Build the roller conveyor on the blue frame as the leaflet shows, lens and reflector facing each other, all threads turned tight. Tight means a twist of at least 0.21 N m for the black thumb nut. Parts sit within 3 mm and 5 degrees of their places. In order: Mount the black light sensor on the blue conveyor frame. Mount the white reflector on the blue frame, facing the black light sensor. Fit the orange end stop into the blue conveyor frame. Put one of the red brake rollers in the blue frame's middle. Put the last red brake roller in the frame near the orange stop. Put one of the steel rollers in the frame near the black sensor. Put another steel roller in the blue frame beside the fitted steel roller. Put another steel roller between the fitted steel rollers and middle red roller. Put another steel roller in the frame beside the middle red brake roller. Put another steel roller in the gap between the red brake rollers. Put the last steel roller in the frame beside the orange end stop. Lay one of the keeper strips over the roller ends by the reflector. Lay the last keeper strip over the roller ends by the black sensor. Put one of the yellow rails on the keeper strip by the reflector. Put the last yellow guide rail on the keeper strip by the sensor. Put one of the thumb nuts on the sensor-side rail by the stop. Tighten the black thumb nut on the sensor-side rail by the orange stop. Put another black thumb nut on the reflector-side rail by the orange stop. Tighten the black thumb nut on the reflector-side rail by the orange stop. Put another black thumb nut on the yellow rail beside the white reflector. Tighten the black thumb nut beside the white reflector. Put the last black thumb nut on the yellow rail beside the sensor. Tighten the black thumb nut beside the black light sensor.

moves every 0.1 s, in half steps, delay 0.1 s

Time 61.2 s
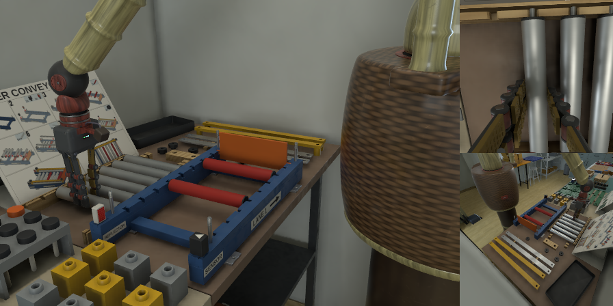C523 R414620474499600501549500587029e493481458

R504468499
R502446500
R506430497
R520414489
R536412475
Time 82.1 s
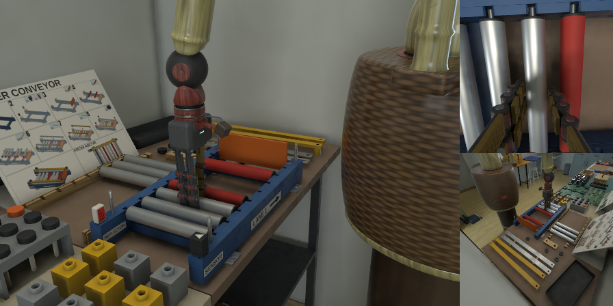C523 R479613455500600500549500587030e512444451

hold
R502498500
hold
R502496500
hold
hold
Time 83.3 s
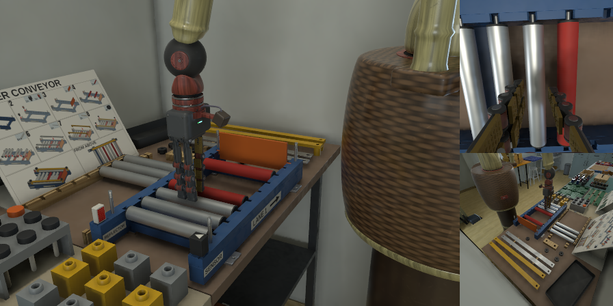C523 R477605458500600500548500587034e515437453

R432476571
R427490577
R427494577
R429494577502500502500
R431494577
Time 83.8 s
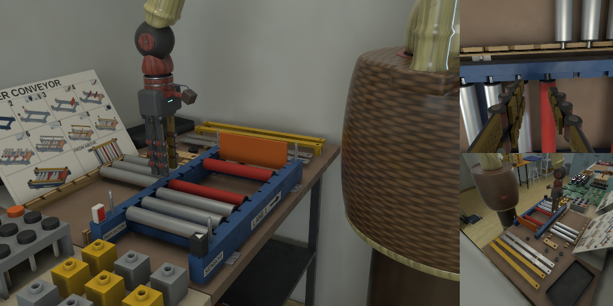C523 R458601478500600499549500587034e511443464

R431498577
R429502577
R429510575
R434520570
R453530552
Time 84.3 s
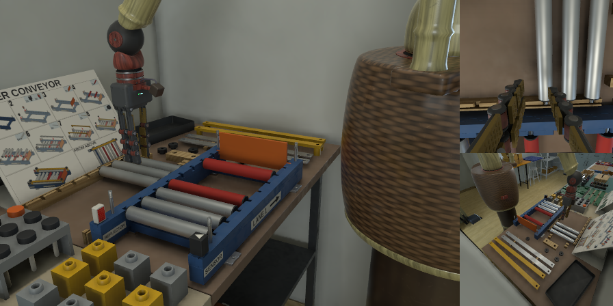C523 R438603499500600499549500587034e505459474

R471536534
R488530515
R497520504
hold
hold
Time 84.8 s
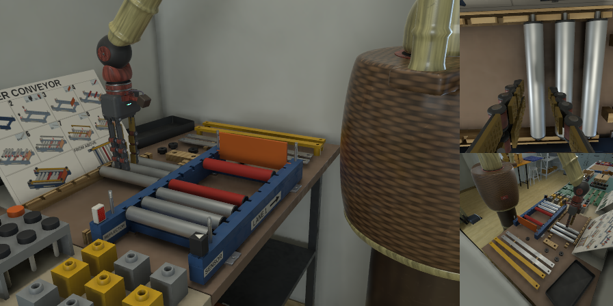C523 R431612506500600500548500587034e502468477

R502496498
hold
hold
hold
R504506499
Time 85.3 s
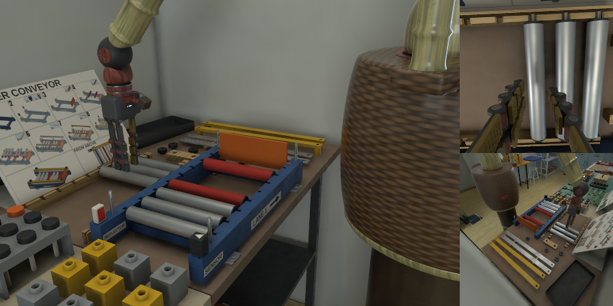C523 R431612506499600500549500587034e502468477

R504520499
R504530499
R502530498500500502500
R504522499
R504512501
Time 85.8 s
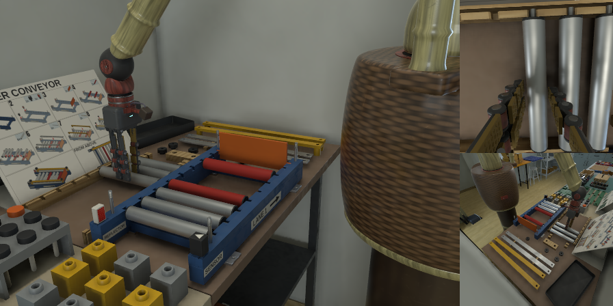C523 R432620506499600500549500587034e501474477

hold
hold
R502496498500500500466
hold
R502496500
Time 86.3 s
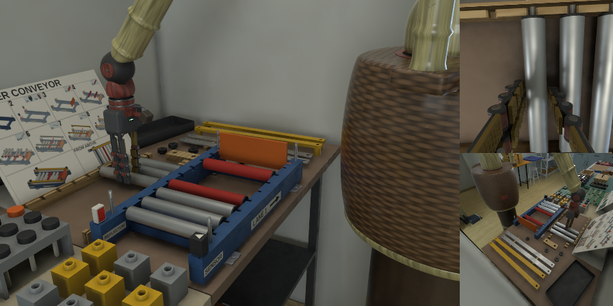C523 R432621506499600500549500587034e501476478

hold
hold
hold
hold
hold
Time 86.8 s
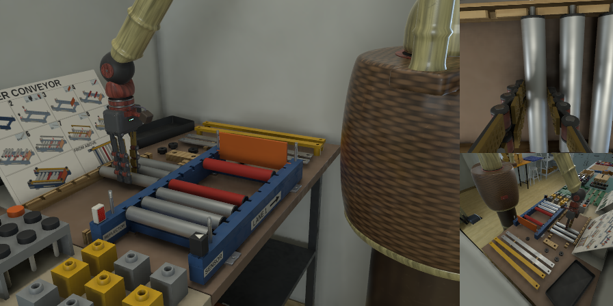C523 R432621506499600500549500587029e501476478

hold
hold
R504480499
R504464499
R510442497
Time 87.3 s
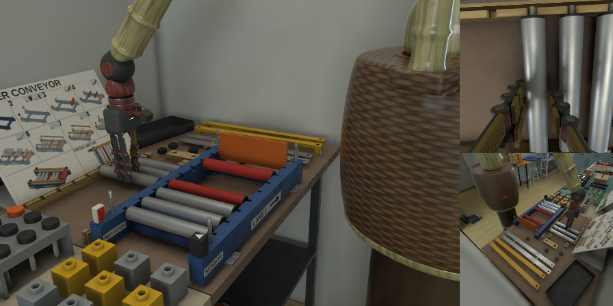C523 R432618506499600500549501587029e502472477

R524430489
R552430477
R578442464
R595458456
R599472453
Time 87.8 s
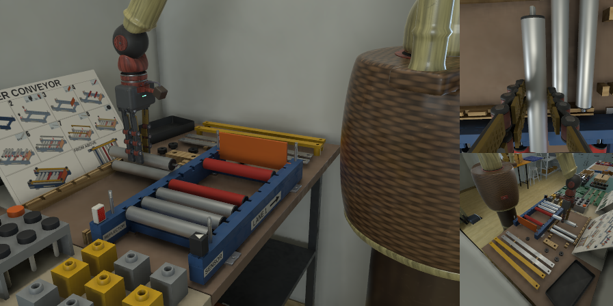C523 R447602499498600500549501587029e510450474

R599486453
R599492453
R601496453
R603498453
R601502453
